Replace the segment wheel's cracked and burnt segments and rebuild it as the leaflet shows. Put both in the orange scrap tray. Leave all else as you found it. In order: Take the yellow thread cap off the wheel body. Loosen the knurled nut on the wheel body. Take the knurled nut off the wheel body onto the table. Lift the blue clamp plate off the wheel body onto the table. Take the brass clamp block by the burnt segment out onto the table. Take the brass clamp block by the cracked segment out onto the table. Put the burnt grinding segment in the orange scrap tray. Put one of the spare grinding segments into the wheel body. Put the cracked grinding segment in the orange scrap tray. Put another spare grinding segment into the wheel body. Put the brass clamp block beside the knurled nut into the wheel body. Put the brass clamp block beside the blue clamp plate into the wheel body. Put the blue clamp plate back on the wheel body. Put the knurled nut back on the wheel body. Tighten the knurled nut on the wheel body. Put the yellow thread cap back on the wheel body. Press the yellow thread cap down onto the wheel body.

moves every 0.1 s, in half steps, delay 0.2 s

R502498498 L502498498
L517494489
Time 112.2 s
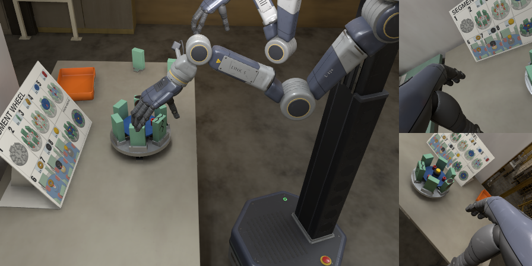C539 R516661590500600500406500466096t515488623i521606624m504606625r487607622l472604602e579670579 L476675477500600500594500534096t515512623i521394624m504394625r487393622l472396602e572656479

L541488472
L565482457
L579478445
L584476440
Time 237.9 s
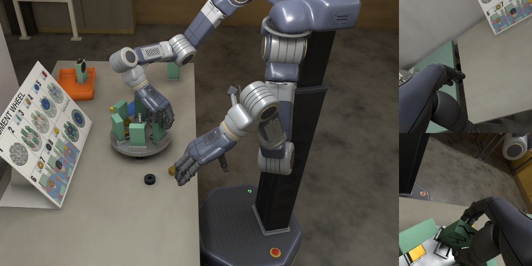C539 R474711520500600501588500453047t515516624i524577626m507578625r490540566l478539559e489681588 L509676428500600500597500522096t515512623i521394624m504394625r487393622l472396602e561690458

Rt500505500i500494500m500495500
hold
Rt500505500i500494500m500495500
Rt500504500i500493500m500495500
Rt500504500i500493500m500495500
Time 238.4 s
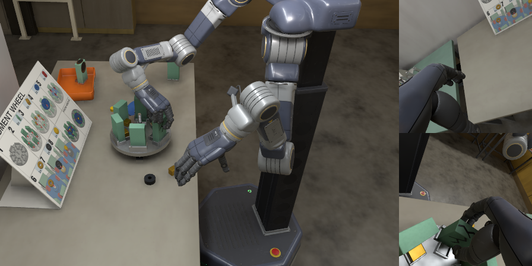C539 R474711520500600500588500453039t515519625i524573626m506574625r490540566l478539559e489681588 L509676428500600500597500522096t515512623i521394624m504394625r487393622l472396602e561690458

Rt500504500i500493500m500495500
Rt500505500m500495500
Rt500505500i500499499m500495500
Rt500505500m500495500
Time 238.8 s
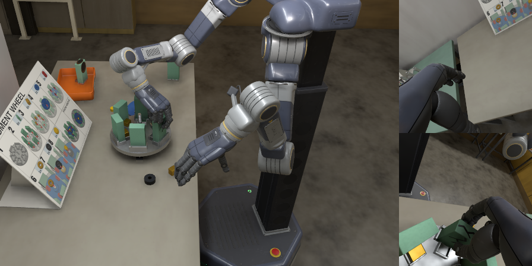C539 R474711520500600500588500453028t515524625i524566626m506568625r490540566l478539559e489681588 L509676428500600500597500522096t515512623i521394624m504394625r487393622l472396602e561690458

Rt500501499i500496499m500499499
Rt501511497i499491498m500495497r500500499l501501499
Rt502521493i498486496m499490495r500500497l501501498
Rt503528490i497484495m499487495l501501497
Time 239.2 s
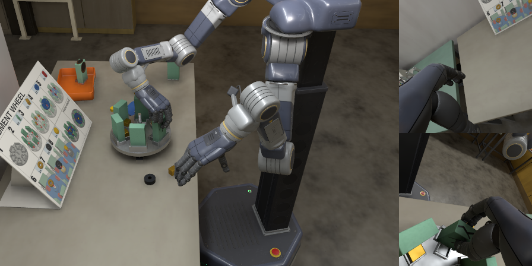C539 R474711519500600500588500453023t515528625i524565626m507565626r490540566l478539559e489681588 L509676428500600500597500522096t515512623i521394624m504394625r487393622l472396602e561690458

Rm499487495r500500497
R502488502i498484495r500500497l500500498
R502472502r500500497l500500498
R500446502r500500497l500500498e472476508
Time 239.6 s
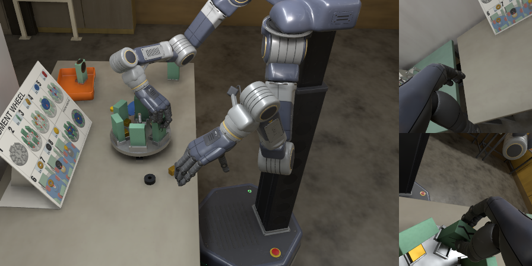C539 R474711520500600500588500453019t515529624i523563626m506564625r490540563l479540556e489681588 L509676428500600500597500522096t515512623i521394624m504394625r487393622l472396602e561690458

R497418505500502502500e451456520
R486406515500514502500r500501497l500501498e448448534
R473410531500528500500e452448551
R457426548500542498500e464454570
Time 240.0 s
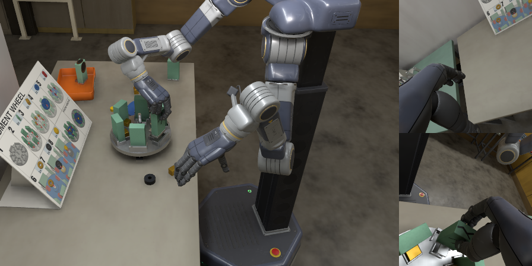C539 R473700520499600500588501452019t515529624i524563626m506563625r491540559l479540554e483676590 L509676428500600500597500522096t515512623i521394624m504394625r487393622l472396602e561690458

R442444561498554498500r499501499l500501498e488476573
R434462568498562500500e508498567
R430478571500566500500e520510561
R430490571500568500500r500502499e525514554
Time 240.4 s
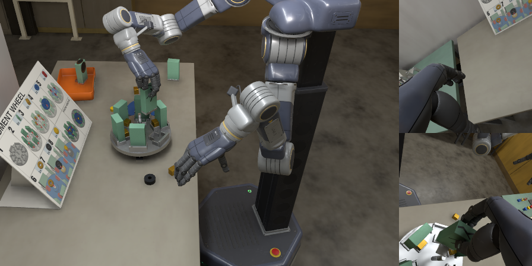C539 R463684529500600500569500428019t515529624i524563626m506563625r490541557l478541552e476667604 L509676428500600500597500522096t515512623i521394624m504394625r487393622l472396602e561690458

R428498570500570500500e528516549
R430504571502568500500e528516543
R429508573502568500500e527514535
R430512571500568502500e529514529
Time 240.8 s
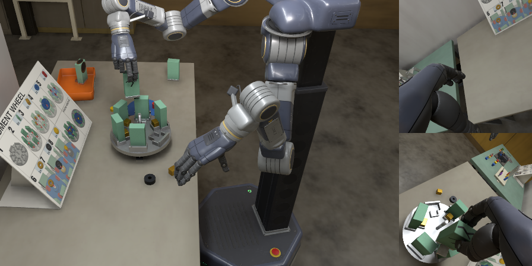C539 R447681545500600500523500403019t515529624i524563626m506563625r490543556l478542551e482670617 L509676428500600500597500522096t515512623i521394624m504394625r487393622l472396602e561690458

R430514571500566502500
R430518571502566500500
R430520569502568500500e518516502
R430520569502566502500
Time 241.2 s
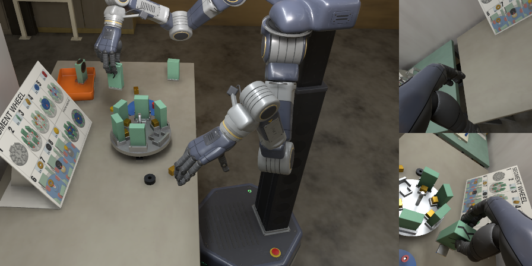C539 R431684560501600500471500404019t515529624i524563626m506563625r490543556l478542551e488674624 L509676428500600500597500522096t515512623i521394624m504394625r487393622l472396602e561690458

R430522569502566502500
R430524569502566502500
R430524567500566500500
R430526567500566500500
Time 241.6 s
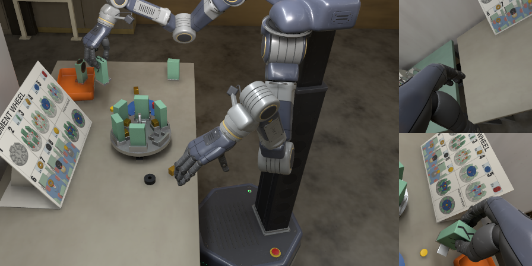C539 R414690576501600500427501432019t515529624i524563626m506563625r490543556l478542551e491677624 L508676428500600500597500522096t515512623i521394624m504394625r487393622l472396602e561690458

R430528567502566502500
R433532563503564503500
R436536562502562500500e474482488
R444540553502554500500e474480488
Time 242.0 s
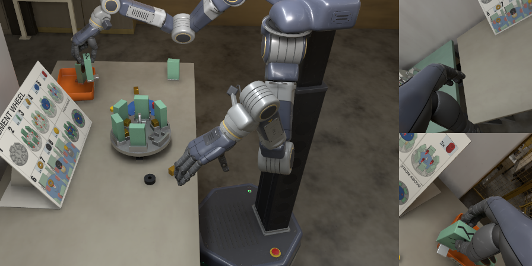C539 R398696591501600499403501477019t515529624i524563626m506563625r490543556l478542551e490676623 L508676428500600500597500522096t515512623i521394624m504394625r487393622l472396602e561690458

R459544538502538502500
R477534520502522502500
R495514505
hold
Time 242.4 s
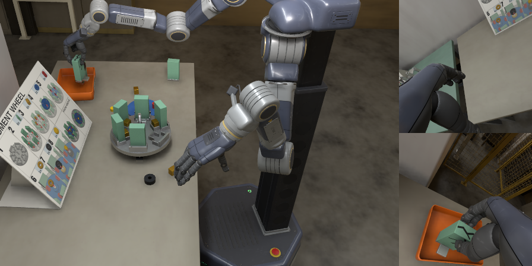C539 R386706603501600499401501517019t515529624i524563626m506563625r490543556l478542551e485673620 L508676428500600500597500522096t515512623i521394624m504394625r487393622l472396602e561690458

R502496498
hold
hold
hold
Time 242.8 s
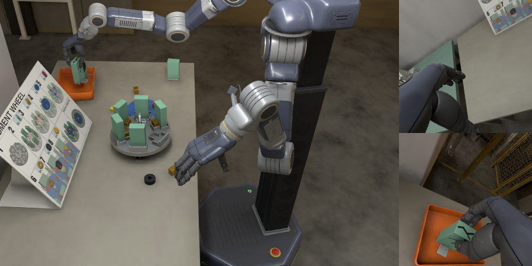C539 R385708604500600499402501520019t515529624i524563626m506563625r490543556l478542551e485673619 L509676428500600500597500522096t515512623i521394624m504394625r487393622l472396602e561690458

R502522500
R502546500
R502556500
R500548500
R502536498
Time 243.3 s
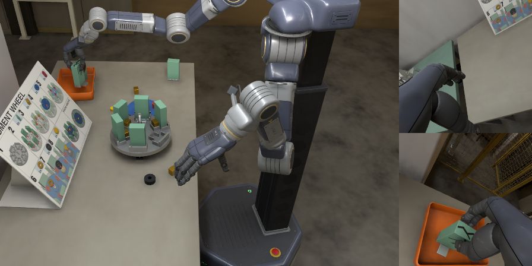C539 R384714604501600499402501520019t515529624i524563626m506563625r490543556l478542551e486674618 L509676428500600500597500522096t515512623i521394624m504394625r487393622l472396602e561690458

R504518499
R504504501
hold
hold
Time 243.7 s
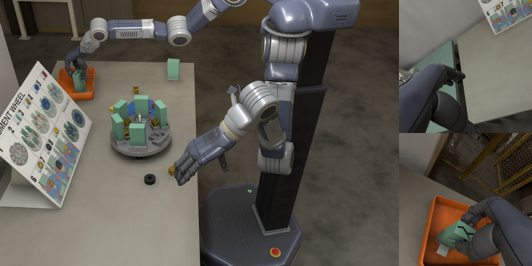C539 R384722604501600499402501520019t515529624i524563626m506563625r490543556l478542551e487676617 L508676428500600500597500522096t515512623i521394624m504394625r487393622l472396602e561690458

hold
R502500500t502515496i499492498m500494498
Rt501500500i500499500m500499500
R502500500t500499500i500501500m500501500
Rt500498500i500503500m500503500
Rt500497500i500504500m500504500
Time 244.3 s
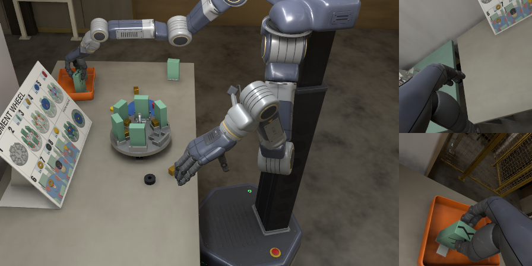C539 R384722604500600499402500520021t515528624i524563626m506564625r490543556l478542551e487676617 L509676428500600500597500522096t515512623i521394624m504394625r487393622l472396602e561690458

Rt500493500i500509500m500508500r500499502l500499501
Rt500490500i500512500m500511500r500497503l501498505
Rr500499505l500499504
Rt500496500i499504499r500499503l501498504
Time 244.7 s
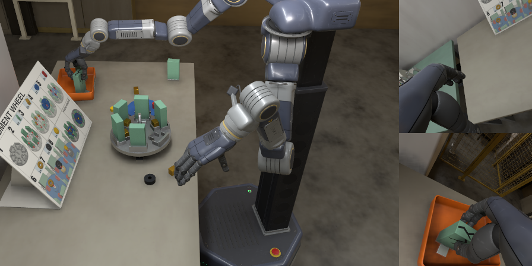C539 R384723604501600500402501520030t515523625i524569626m506569625r490543556l478541551e487676617 L508676428500600500597500522096t515512623i521394624m504394625r487393622l472396602e561690458

Rr500500502l500499504
Rr500500502l501499504
Rr500500502
Rr500500502
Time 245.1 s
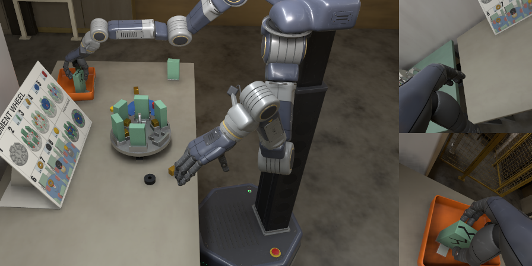C539 R384723604500600500402501520046t515516625i523577625m506577625r490541561l479539556e487676617 L509676428500600500597500522096t515512623i521394624m504394625r487393622l472396602e561690458

Rr500500502
R502486500r500500502
R502466500r500500502
R509452504500498500500
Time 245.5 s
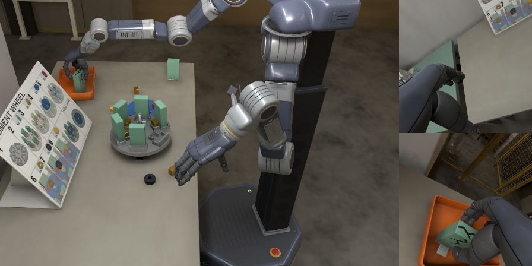C539 R384723604501600500402501520046t515516625i523577625m506577625r490541564l479539559e487676617 L509676428500600500597500522096t515512623i521394624m504394625r487393622l472396602e561690458

R523448509500490500500r500499501
R548456516500478500500e532514533
R574470526500464500500
R591482532500456498500
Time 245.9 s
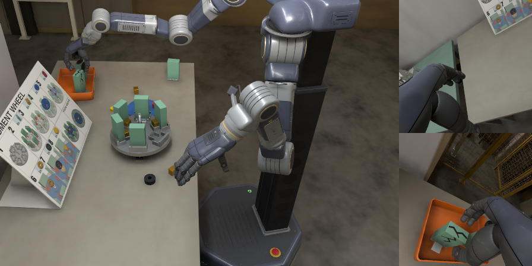C539 R388712605500600500401500515046t515516625i523577625m506578625r490540566l479539559e488676619 L508676428500600500597500522096t515512623i521394624m504394625r487393622l472396602e561690458

R597486533500452498500
R599490534498450500500
R599494534498450500500
R597496533500450498500e560516517
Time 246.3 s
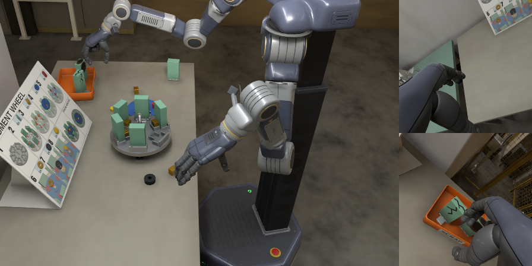C539 R407708612500600500402500481046t515516625i523577625m506578625r490540566l479539559e502683627 L509676428500600500597500522096t515512623i521394624m504394625r487393622l472396602e561690458

R597496533500450498500
R599498534498450498500
R599498534498452498500
R597498533500452498500
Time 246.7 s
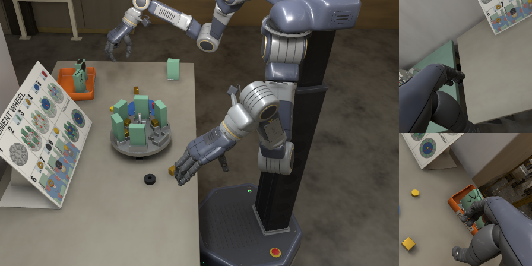C539 R429707620499600501416500446046t515516625i523577625m506578625r490540566l479539559e517688630 L509676428500600500597500522096t515512623i521394624m504394625r487393622l472396602e561690458

R597500533500450498500
R599502534498450498500
R599504534498450498500e534498511
R599506534498450498500e534498511
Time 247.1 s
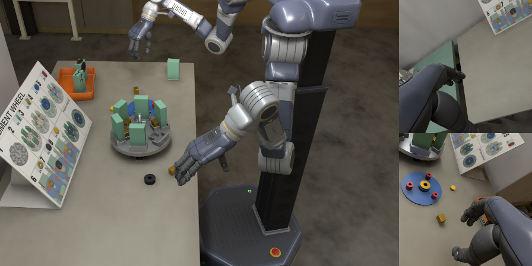C539 R450707627499600501441500419046t515516625i523577625m506578625r490540566l479539559e526690630 L509676428500600500597500522096t515512623i521394624m504394625r487393622l472396602e561690458

R597510535500452498500e542492523
R586516529500456498500e556482536
R569524523499466496500e554478534
R546524516499480496500e537484520
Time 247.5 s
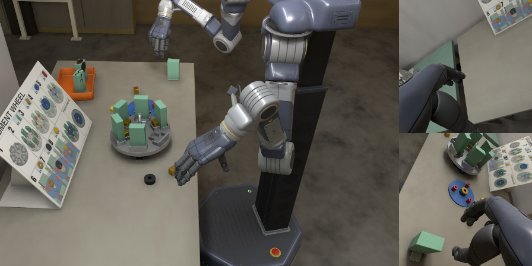C539 R471709634499600501474500403046t515516625i523577625m506578625r490540566l479539559e535690632 L509676428500600500597500522096t515512623i521394624m504394625r487393622l472396602e561690458

R521512509500492498500
hold
hold
R502500498498500500500
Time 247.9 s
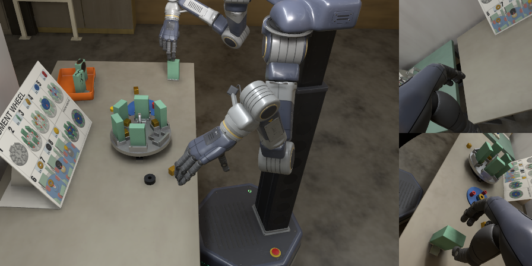C539 R479712637500600501487501401046t515516625i523577625m506578625r490540566l479539559e543687637 L509676428500600500597500522096t515512623i521394624m504394625r487393622l472396602e561690458

hold
R502498500500500500500
R502514500
R504540501
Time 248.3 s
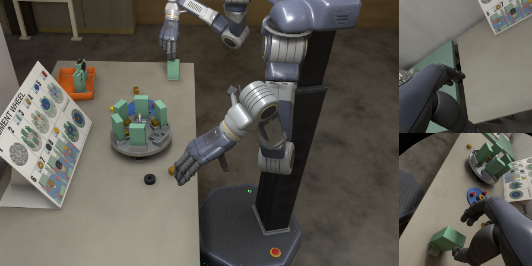C539 R479712637500600500488500401046t515516625i523577625m506578625r490540566l479539559e543687637 L509676428500600500597500522096t515512623i521394624m504394625r487393622l472396602e561690458

R506552501
R504546501e499514475
R502530498e496512481
hold
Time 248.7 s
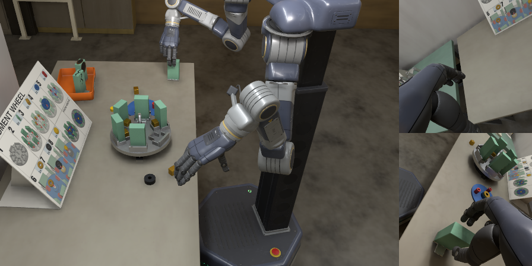C539 R479721637500600500487500401046t515516625i523577625m506578625r490540566l479539559e544689634 L508676428500600500597500522096t515512623i521394624m504394625r487393622l472396602e561690458

R502500500
hold
hold
Rt500505500i500496500m500495500
hold
